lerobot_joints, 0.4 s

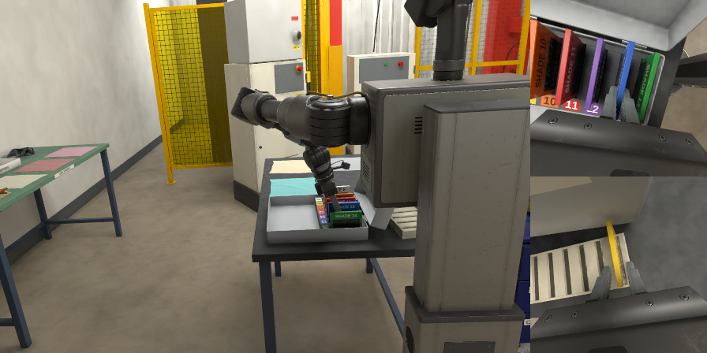R joints 83 7 -120 40 -38 46 47, 670 -73 90, -7 57 -82, 99 12 0, 28. L joints 94 39 -124 113 -41 -2 69, 457 196 91, 0 -34 -94, -100 -1 0, 9. Torso joints 793. Base. Camera -895 367 662, 95 6 -31, 4 -100 -6
{"right_j1.pos": 82.8, "right_j2.pos": 6.9, "right_j3.pos": -120.1, "right_j4.pos": 39.8, "right_j5.pos": -37.6, "right_j6.pos": 46.0, "right_j7.pos": 46.6, "right_grip.pos": 25, "left_j1.pos": 94.1, "left_j2.pos": 38.7, "left_j3.pos": -124.4, "left_j4.pos": 112.7, "left_j5.pos": -40.5, "left_j6.pos": -1.7, "left_j7.pos": 69.2, "left_grip.pos": 8, "t1.pos": 792.6, "forward.pos": 0.0, "left.pos": 0.0, "turn_left.pos": 0.0}

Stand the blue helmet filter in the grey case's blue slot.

{"right_j1.pos": 81.3, "right_j2.pos": 5.3, "right_j3.pos": -120.7, "right_j4.pos": 37.4, "right_j5.pos": -36.6, "right_j6.pos": 46.3, "right_j7.pos": 46.8, "right_grip.pos": 25, "left_j1.pos": 90.3, "left_j2.pos": 39.2, "left_j3.pos": -121.6, "left_j4.pos": 111.0, "left_j5.pos": -41.7, "left_j6.pos": -3.0, "left_j7.pos": 67.1, "left_grip.pos": 5, "t1.pos": 793.4, "forward.pos": 0.0, "left.pos": 0.0, "turn_left.pos": 0.0}
